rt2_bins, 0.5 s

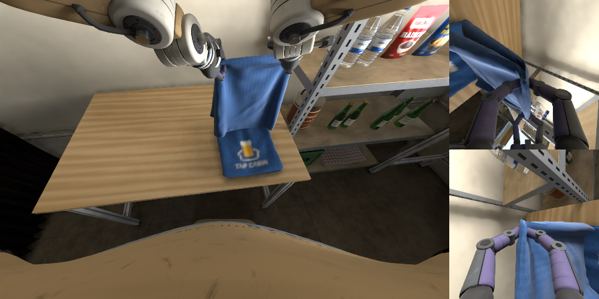R 590 -207 399, 77 -35 -54, -60 -8 -80, 2, tips 0 -11 144, 0 7 144. L 554 5 400, 78 -30 -55, 60 9 80, 2, tips 0 11 144, 0 -8 143. Base. Head 0 57. Camera 88 0 645, 54 0 -84, 0 -100 0

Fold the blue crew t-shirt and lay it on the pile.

0 157 135 127 130 116 127 255 128 128 128 128 128 128 158 135 127 130 116 126 255 128 128 128 128 128 128 128 128 128 128 128
